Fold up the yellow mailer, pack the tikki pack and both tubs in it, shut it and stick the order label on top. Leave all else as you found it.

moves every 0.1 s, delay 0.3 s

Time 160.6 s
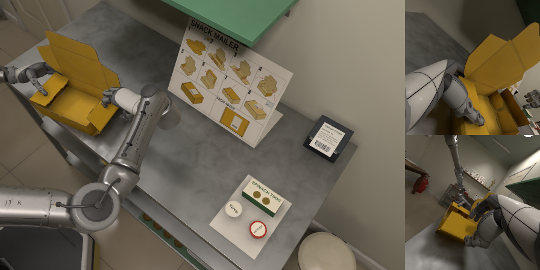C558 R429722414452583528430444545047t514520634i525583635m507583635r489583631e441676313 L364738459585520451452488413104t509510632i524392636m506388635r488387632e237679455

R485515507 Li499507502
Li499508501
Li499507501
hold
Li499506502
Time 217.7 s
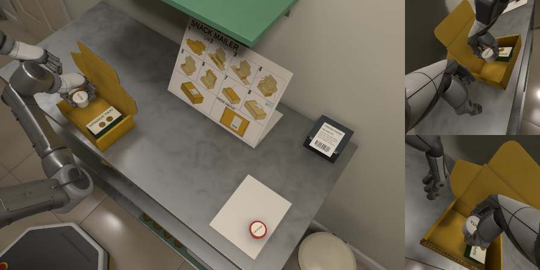C558 R395729432500600499568501573038t514522634i525575636m507577636r489570631e411704338 L363722450500600500402500481063t512489634i525409636m506409635r489409631e252685432

R503526498t500506499i499496499m500498499e498504495
R501512498t500501500i500499500m500499500
Rt500499500i500501500m500501500r500501500
hold
Rt500499500i500501500m500501500r500502500
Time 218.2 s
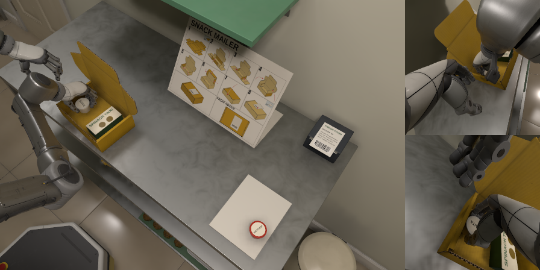C558 R389749440500600499568501573038t514522634i525575636m507577636r489570631e405705339 L363721450500600500402500481063t512489634i525409636m506409635r489409631e252685432

Ri500502500m500502500r500502500
Rt499495500i500505500m500505500r500505500
Rt499493500i500510500m500508500r500511500
Rt499495500r500514500
Rt500498500
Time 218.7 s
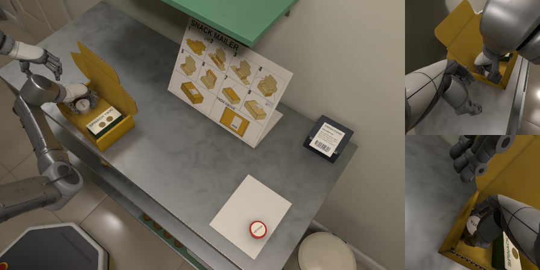C558 R389751440500600499568500573042t514520634i525577636m507579636r489571631e405706339 L363722450500600500402500481063t512489634i525409636m506409635r489409631e252685432

Rt500501500
Rt500501500
hold
hold
hold
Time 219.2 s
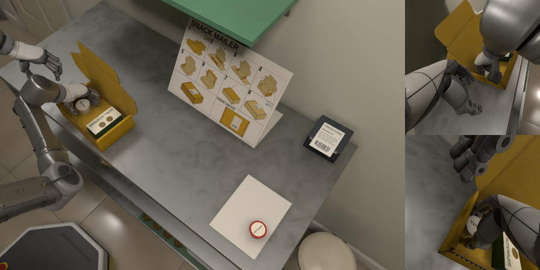C558 R389751440500600499568500573056t513515634i525587636m507587636r489587631e405706339 L363722450500600500402500481063t512489634i525409636m506409635r489409631e252685432

R501499498
hold
R501499498
R501499498
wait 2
R499471497t500499500i499501500m500501500r500502500
R501445492t499496500i499504500m500504500r500505500e509493506
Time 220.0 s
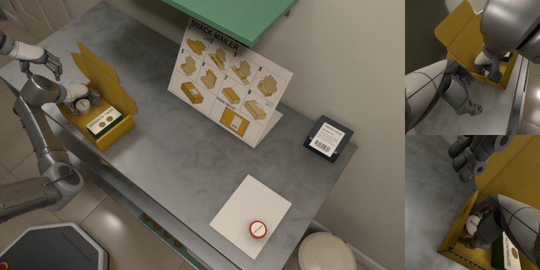C558 R390751440500600499568500573056t513515634i525587636m507587636r489587631e405706338 L363722450500600500402500481063t512489634i525409636m506409635r489409631e252685432

R513446480e519495496
R528461467e526501482
R539477457e531506468
R545490452e533507458
R547496450e532506453
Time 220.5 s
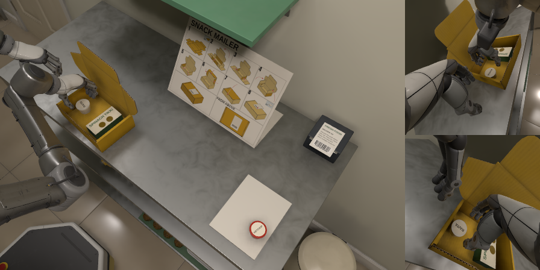C558 R392734436500600500568500573062t512512634i525590636m507590636r489591631e409705338 L362722450501600500402500481063t512489634i525409636m506409635r489409631e252685432

R547497450e531503451
R546497451e530499449
R546497451e528496448
R548498452e526492447
R550499454e525488446
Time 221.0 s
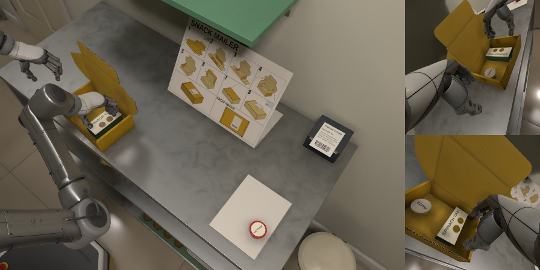C558 R417728409500600500568500573064t512511634i525591636m507591636r489592631e426708314 L363722450500600500402500481063t512489634i525409636m506409635r489409631e252685432

R552499458e523484449
R554499460e522481451
R555500462e520479454
R555500464e517477456
R556500465e514475459
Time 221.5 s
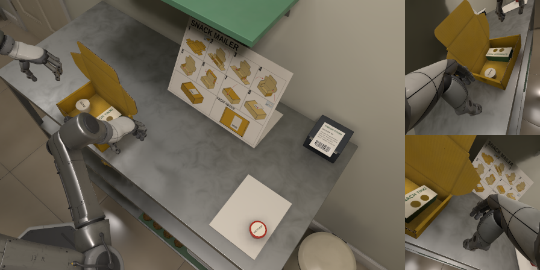C558 R444727385500600500568500573064t512511634i524591636m507591636r489592631e440703285 L363721450500600500402500481063t512489634i525409636m506409635r489409631e252684432

R556500465e512473462
R556501464e511473465
R555500464
R555500465
R556500465
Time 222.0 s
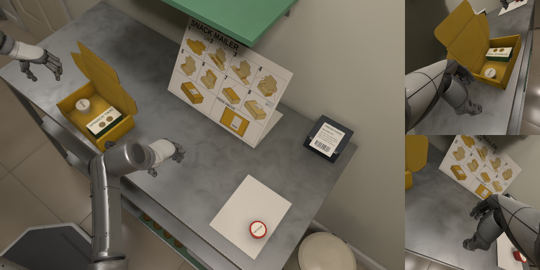C558 R474728365500600499568501573064t512511634i524591636m507591636r489592631e448690261 L363721450500600500402500481063t512489634i525409636m506409635r489409631e252684432

R555500465
R555500465
R555500464
R554500464
R554501465
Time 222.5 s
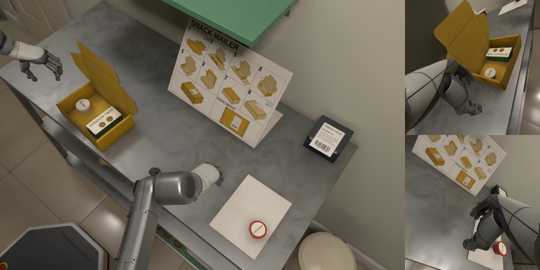C558 R502728348499600499568501573064t512511634i524591636m507591636r489592631e453675247 L363721450500600500402500481063t512489634i525409636m506409635r489409631e252685432

R553505465
R545514468
R533521474
R516515485
R503506495
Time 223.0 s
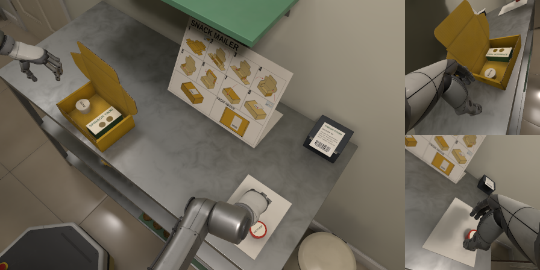C558 R535731327499600500568501573064t512511634i524591636m507591636r489592631e458664245 L363721450500600500402500481063t512489634i525409636m506409635r489409631e252685432

hold
hold
hold
hold
hold
